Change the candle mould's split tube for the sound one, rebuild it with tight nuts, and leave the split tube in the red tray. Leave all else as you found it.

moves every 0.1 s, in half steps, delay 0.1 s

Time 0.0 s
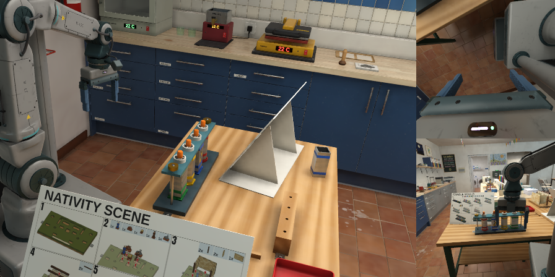C527 R428627548500600499443500418110e399545468

hold
R500496500
R500488500e500488500
R500476500e500474500
R500464500e500462500
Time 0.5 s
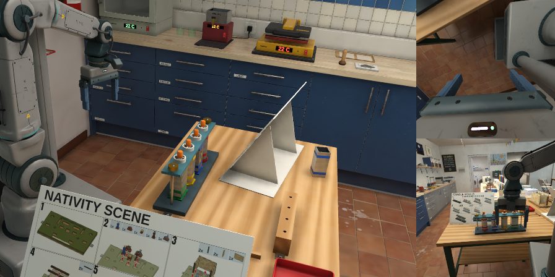C527 R428624548500600499443500418110e399542468

R500456500e500458500
R500446500e499456498
R500450500e499456498
R500452500e499458498
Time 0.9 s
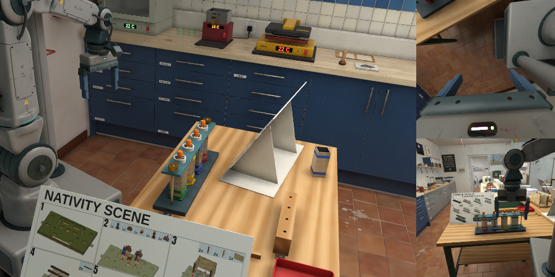C527 R428615548500600500443500418110e399536468

R500458500e500458500
R500460500e500458500
R501460498e500458500
R501460498e500458500
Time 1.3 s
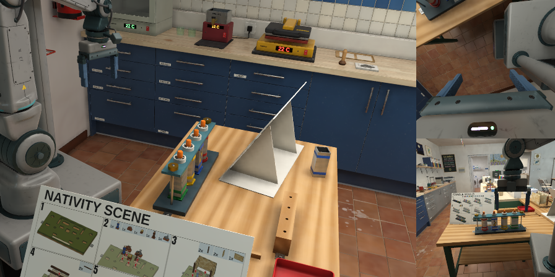C527 R428605548500600499443500418110e399524468

R498458499e500458500
R498458499e500458500
R500456500e500458500
R500458500e500458500
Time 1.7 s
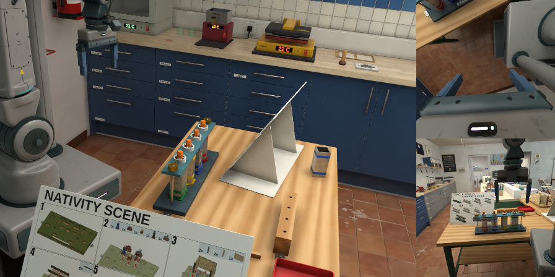C527 R428596548500600499443500418110e399515468

R500460500e500458500
R500458500e500458500
R500458500e500458500
R500464500e502458501
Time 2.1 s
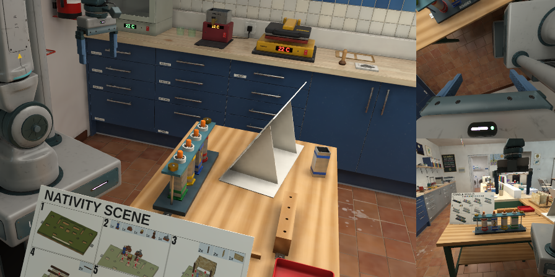C527 R428587548500600499443500418110e399506468

R500474500e503460503
R500486500e501474502
hold
hold
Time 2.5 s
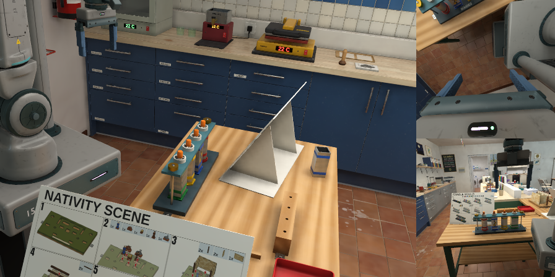C527 R428583548500600499443500418110e399501468

hold
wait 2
B499500503
B495500511
B489500525
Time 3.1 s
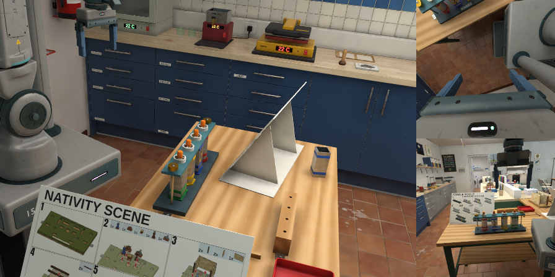C527 R428583548500600499443500418110e399501468

B484499539
B479499550
R498498499 B474499559
B470498566
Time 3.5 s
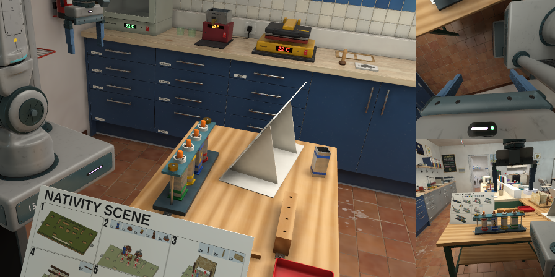C527 R412583556500600500454500411110e392501475

R496500501 B468498574
B467498577
B466497578
B465497579
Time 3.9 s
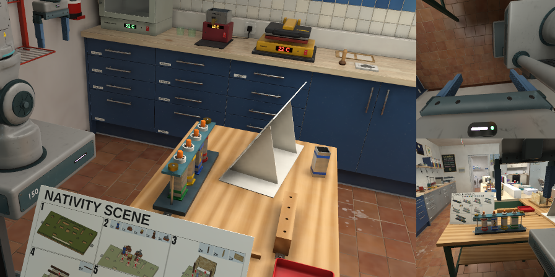C527 R385583565500600499471500404110e383501480

B466497575
B469498569
R502498499 B473498563
B476498554
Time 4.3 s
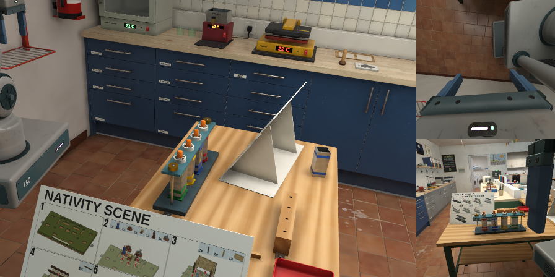C527 R349583569501600499496500400110e366501486

B480499544
B485499531
B491499519
R504500499 B498499509
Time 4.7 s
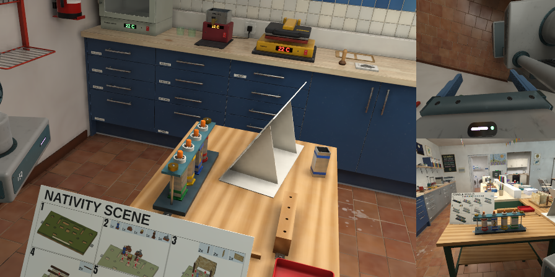C527 R331583567501600500508500400110e359501487

R504500501 B507500510
B518500523
B530501540
B541502555
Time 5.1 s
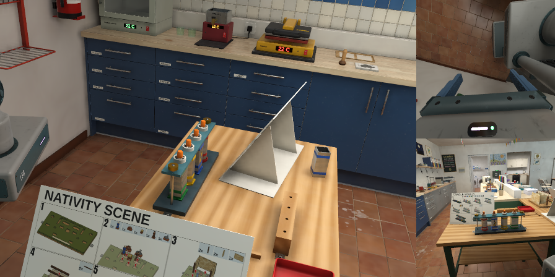C527 R332583567501600500510500401110e362501488

R501500498 B550503566
B556503572
B559504576
B560504578
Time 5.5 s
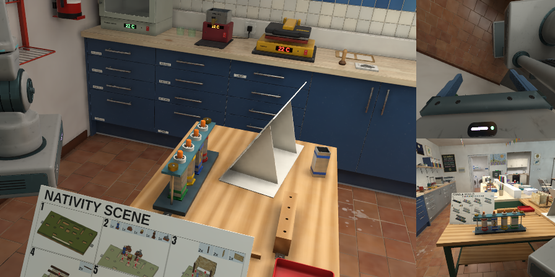C527 R338583566501600500527500404110e381501494

B558505576
B554504569
B547503560
B537503546
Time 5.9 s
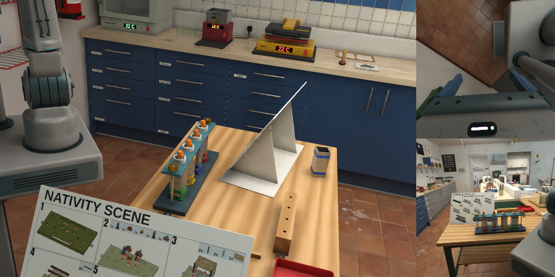C527 R345583567501600500549500413110e406501508

B526502533
B514501516
R500500500
hold
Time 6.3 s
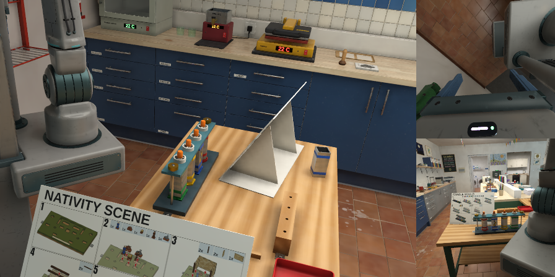C527 R348583568500600500557500418110e412501513

hold
hold
hold
hold
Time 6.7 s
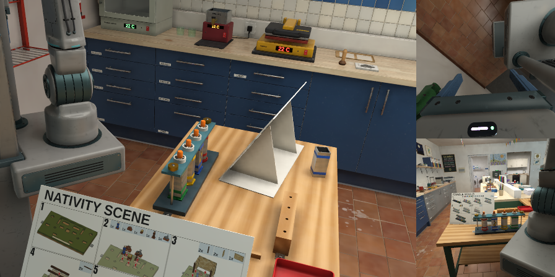C527 R348583568501600500556500417110e412501512

R518506517500504500460
R538514537500508500460
R559520558500512500460
R570524569500514500464
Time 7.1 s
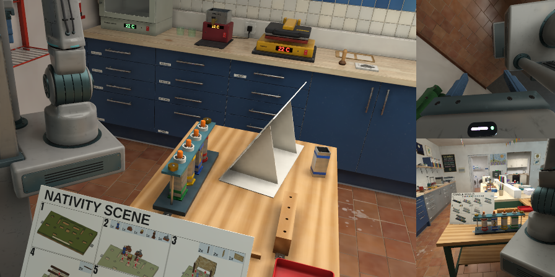C527 R352585572501600500554500416070e412501513

R582528572500514500500
R589530568500514500500
R593528561502516501500
R597528554502516499500
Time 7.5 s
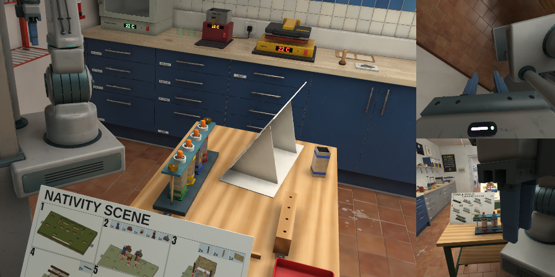C527 R371591588500600499544499410034e412501517

R601528546501516498500
R605528539501516498500
R608528530500516500500
R608528523502516501500
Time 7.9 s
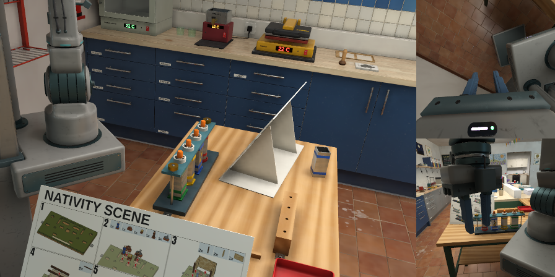C527 R392597597500600499533499406034e413501520

R609528517501516498500
R611528512501516498500
R611528505501514498500
R611528497501514498500
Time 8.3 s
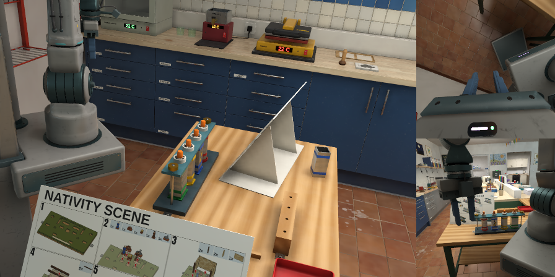C527 R413603600500600500523500403034e415501523

R610528491500516500500
R609528486500518500500
R609528480501518498500
R609528474501516498500
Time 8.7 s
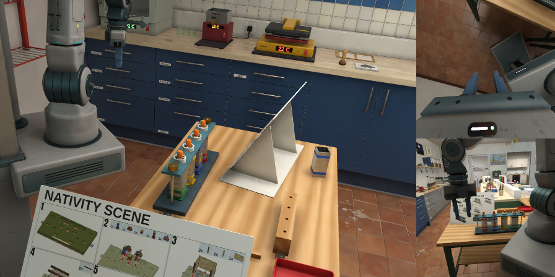C527 R436609598500600500512500401034e418502527

R606526469501516498500
R605528464501518498500
R602528460500516500500
R602526453500516500500e523508529
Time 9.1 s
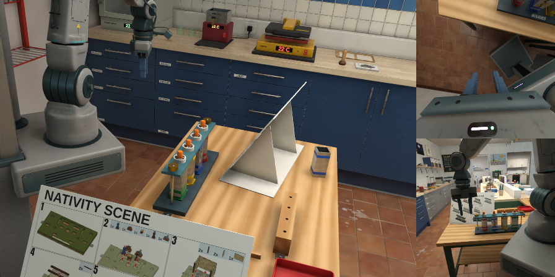C527 R461615591500600500498500400034e423503533

R601524449501516498500
R598526446501516498500
R595526441501516498500
R592526436501516498500
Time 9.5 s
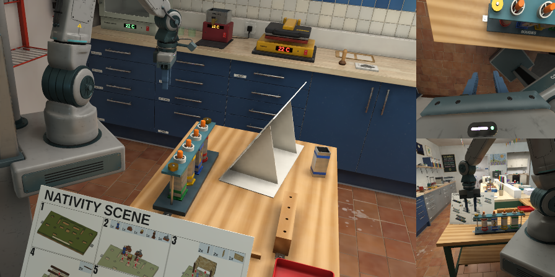C527 R482621580500600500486500401034e430506539

R587524431500514500500
R583524425500514500500
R581524425501512498500
R574522427499508498500
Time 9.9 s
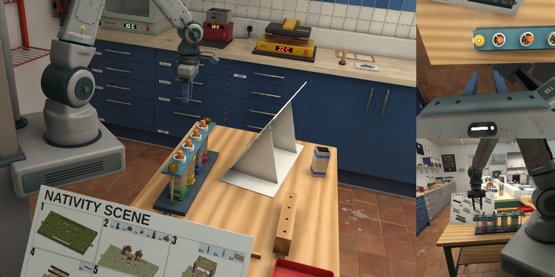C527 R500626565500600500475500403034e441509541

R559518442
R542512460
R520506479500500500500
hold
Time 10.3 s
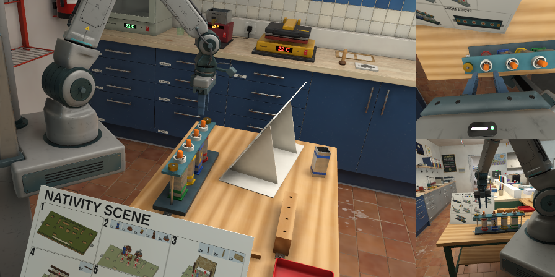C527 R512630553500600500473500404034e448511542

hold
hold
hold
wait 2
R497522503500502500500
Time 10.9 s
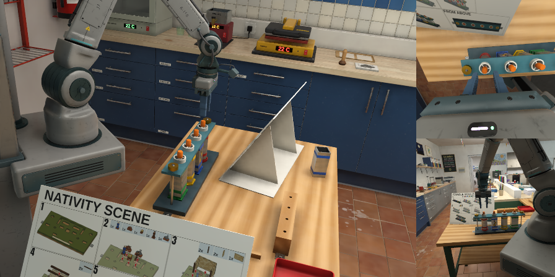C527 R512630553500600500473500404034e448511542

R494546507
R496554505
R499546504
R498528499
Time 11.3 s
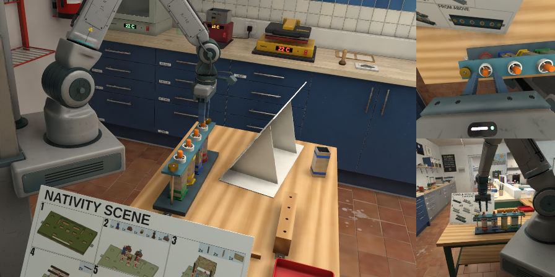C527 R511638554500600500472500404034e453515546

hold
hold
hold
R502500501500500500475
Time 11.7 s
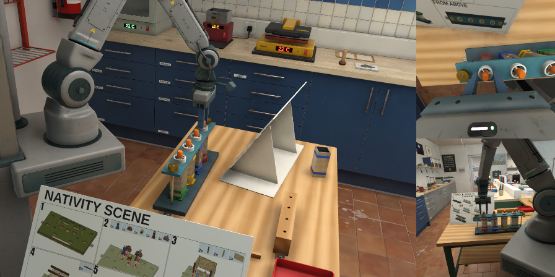C527 R511641554500600500472500404034e453515546

hold
hold
hold
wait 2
R500480500500500500490
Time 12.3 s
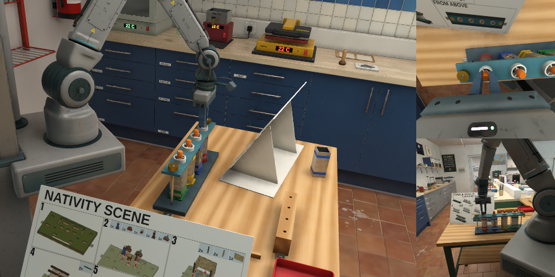C527 R511641554500600500472500404015e454516546

R500460500
R500436500
R500418500
R498400499
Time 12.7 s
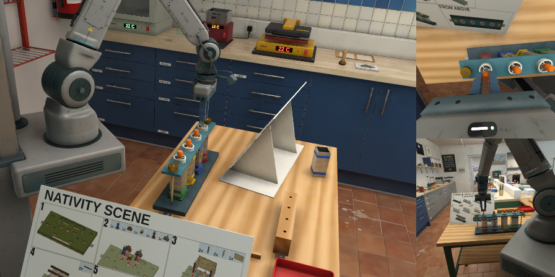C527 R511631554501600500472500404014e446511541

R498394499
R498400499
R501412496
R511436482
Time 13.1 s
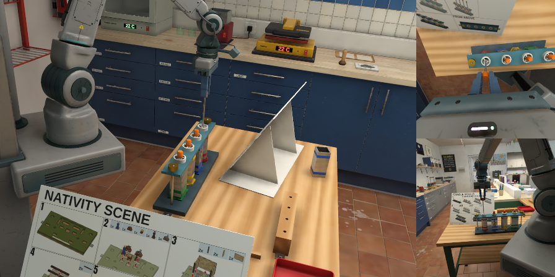C527 R511612554501600500472500404014e439506534

R522462465
R538484438
R550496416
R555502405e536512506
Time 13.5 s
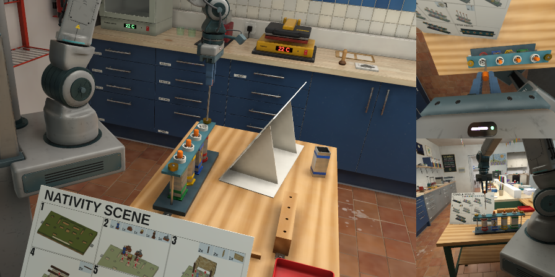C527 R517602545500600500472500404014e439506530

R555506403
R555506403
R559506404
R568506411
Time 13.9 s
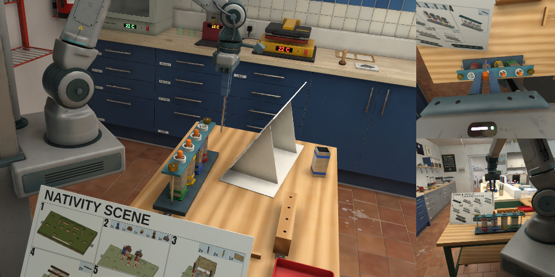C527 R527603527500600500472500404014e447508531

R575506421
R586506434
R594506445
R598508452
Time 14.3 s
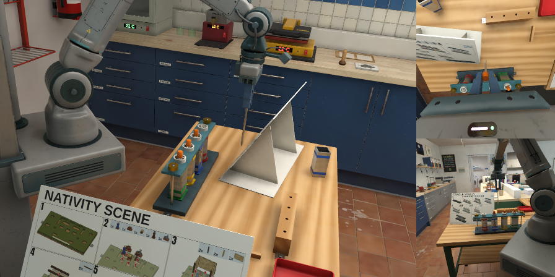C527 R543604510500600500472500404014e463515530

R599512457
R594526459
R589544462
R577564467
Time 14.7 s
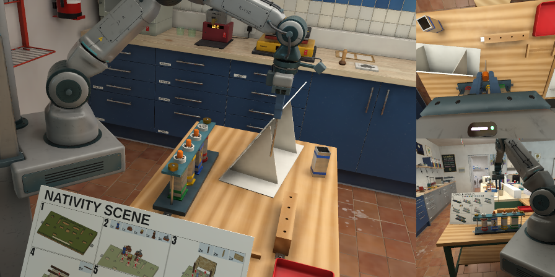C527 R566609499499600500472500404014e486533524

R563576474
R545566481
R530546488
R516522494
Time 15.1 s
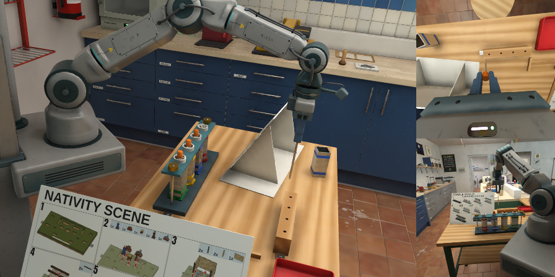C527 R577621494500600500472500404014e495545520

hold
R499498502
hold
R500500500
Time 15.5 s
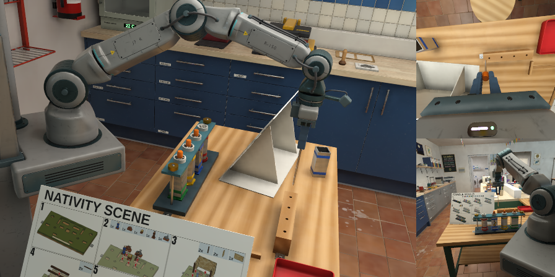C527 R579624493500600500472500404014e497547519

hold
hold
hold
R497508489
R493520479
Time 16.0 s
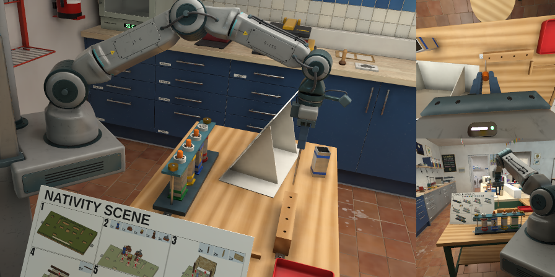C527 R579624493500600500472500404014e497547519

R493526479
R495528486
R500528494
R499530498
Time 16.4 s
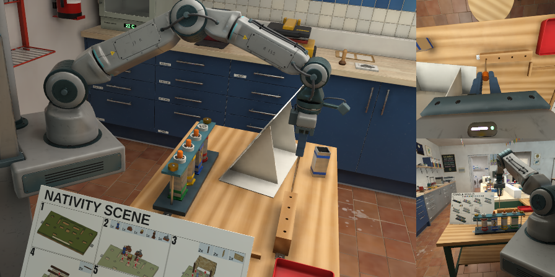C527 R578630489500600500472500404014e498549517

R500532500
R500536500
R500540500
R500542500e511520507
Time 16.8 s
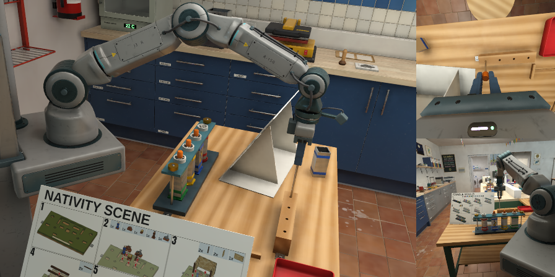C527 R578637489500600500472500404014e499552517

R500536500
R500528500
R500516500
hold
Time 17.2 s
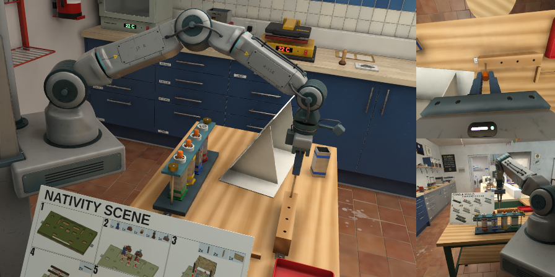C527 R578644489500600500472500404014e501555518

hold
hold
R500500500500500500520
hold
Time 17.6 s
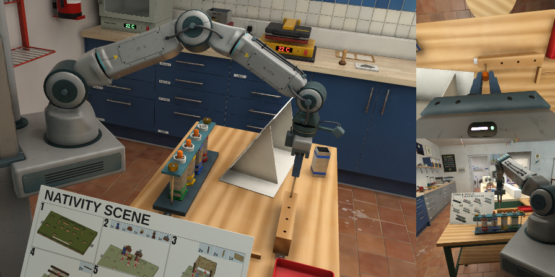C527 R578645489500600500472500404026e501555518

hold
hold
R498486499
R498462499
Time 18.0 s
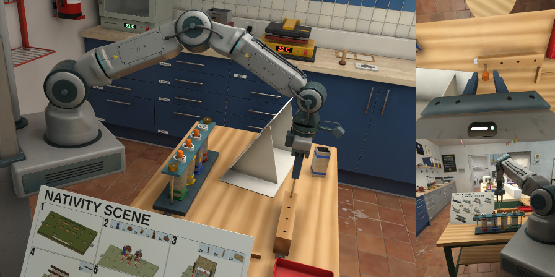C527 R578645489500600500472500404034e501555518

R489440503
R471426509
R444430514
R418450519
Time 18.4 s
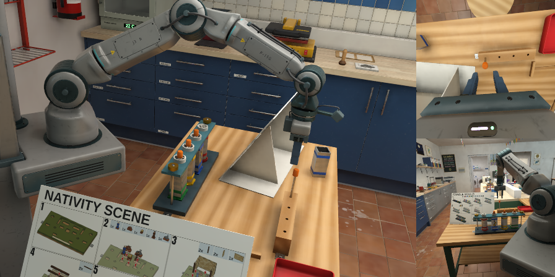C527 R574632490500600500472500404034e497547519

R401476523
R394492525
R394498525
R395500527
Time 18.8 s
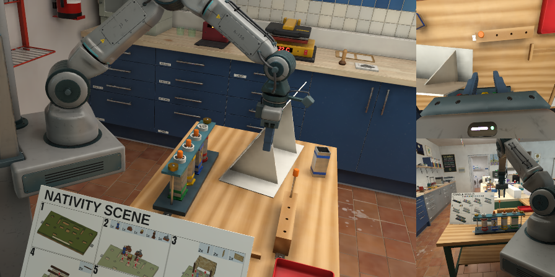C527 R550627496501600500472500404034e478526526

R397502536
R402502548e429454524
R412504563
R423506576
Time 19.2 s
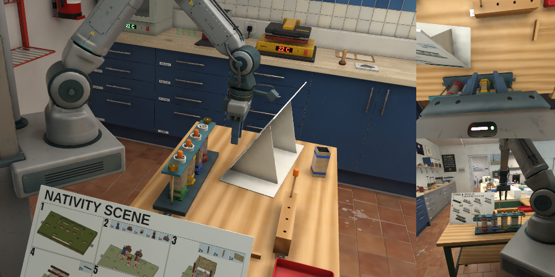C527 R532627504501600500472500404034e467518529

R430508582
R431508585
R433508585
R436508582
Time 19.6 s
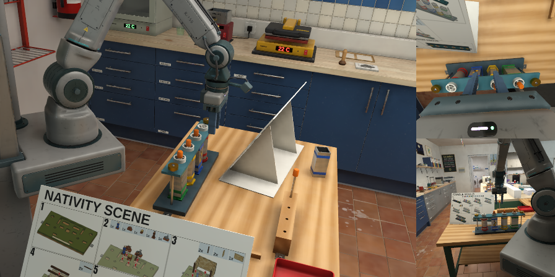C527 R517629521500600500472500404034e454512533

R444506570
R459504553
R475502532
R490502514
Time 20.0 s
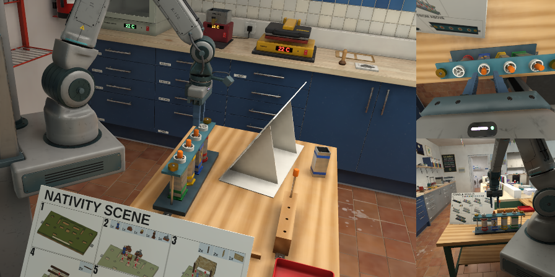C527 R506630535500600500472500404034e445509535

hold
hold
hold
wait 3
R500522500
